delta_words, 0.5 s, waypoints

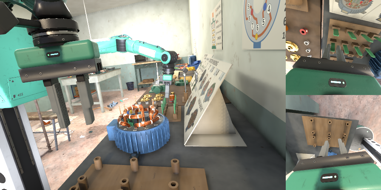R -126 89 263, 1 100 0, -100 1 -4, 32. L 109 236 907, -14 99 3, -23 0 -97, 21. Base. Camera 1122, -3 23 97, 99 13 0

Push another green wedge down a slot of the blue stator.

R right 0 L left 1 away 1 tipaway 0 B500500500
